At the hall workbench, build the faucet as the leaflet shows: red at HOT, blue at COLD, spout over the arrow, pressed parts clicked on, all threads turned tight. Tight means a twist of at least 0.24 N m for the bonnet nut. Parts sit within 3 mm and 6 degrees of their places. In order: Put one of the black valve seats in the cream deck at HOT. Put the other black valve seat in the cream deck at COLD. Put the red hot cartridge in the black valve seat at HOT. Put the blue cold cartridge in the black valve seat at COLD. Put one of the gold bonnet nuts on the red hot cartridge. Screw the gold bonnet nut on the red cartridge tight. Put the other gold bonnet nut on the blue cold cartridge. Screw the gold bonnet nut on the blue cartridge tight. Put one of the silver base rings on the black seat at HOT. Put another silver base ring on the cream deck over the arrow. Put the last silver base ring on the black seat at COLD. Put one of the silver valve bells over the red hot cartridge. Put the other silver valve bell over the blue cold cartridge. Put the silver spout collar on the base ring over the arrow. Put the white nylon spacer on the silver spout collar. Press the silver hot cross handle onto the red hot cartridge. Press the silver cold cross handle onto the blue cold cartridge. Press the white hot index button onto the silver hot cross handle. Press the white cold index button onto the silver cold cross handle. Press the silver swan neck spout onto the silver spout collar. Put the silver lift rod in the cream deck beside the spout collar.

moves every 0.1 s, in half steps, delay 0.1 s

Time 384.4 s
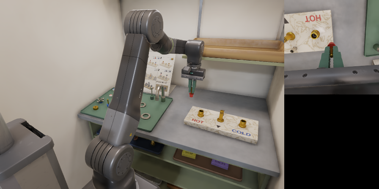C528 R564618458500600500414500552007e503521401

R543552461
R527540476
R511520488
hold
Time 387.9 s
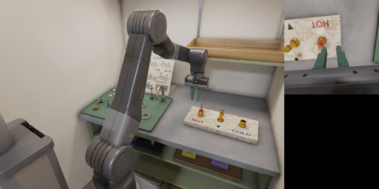C528 R558622456501600500414501552022e499519399

R393504532
R393504532
R395504531
R395504531
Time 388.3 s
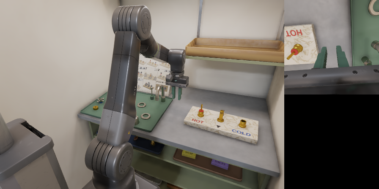C528 R535624464501600499414502552022e488516400

R393504532
R393504532501500502500
R396504533
R395504531
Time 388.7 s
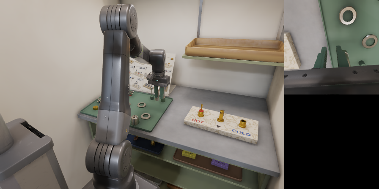C528 R512625471501600500414501552022e478515401

R395504531
R395504531
R396504533
R396504533
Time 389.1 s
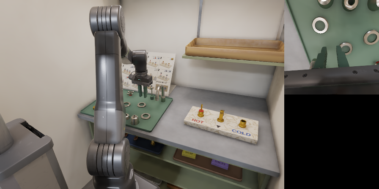C528 R489626479501600500414501552022e469516404

R395504531
R395504531
R395504531
R396504533
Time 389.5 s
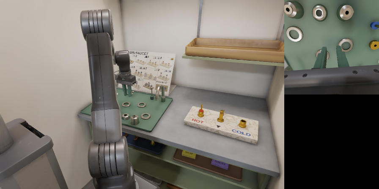C528 R466627487501600500414501552022e459519409

R398504532
R397504530
R403504528
R425512522
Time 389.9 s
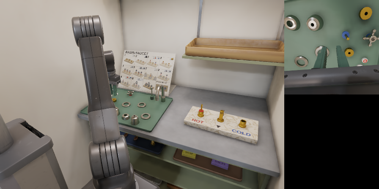C528 R443629494501600500414501552022e449524414

R453518513
R479512505
R494502499501500502500
hold
